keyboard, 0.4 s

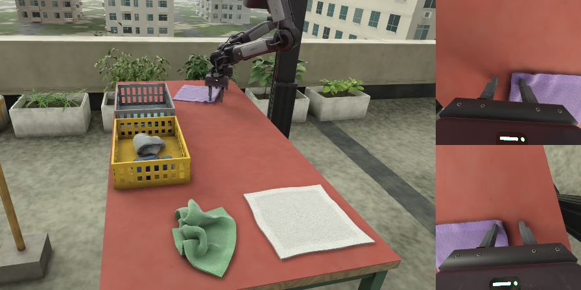R 52 572 1801, 0 100 0, 99 0 -15, 47. L 20 571 1589, 0 100 0, -99 0 15, 47. Base. Camera 1391, 2 47 88, 100 -5 0

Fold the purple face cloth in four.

R> d7 f1 s1 L> d7 f1 s1
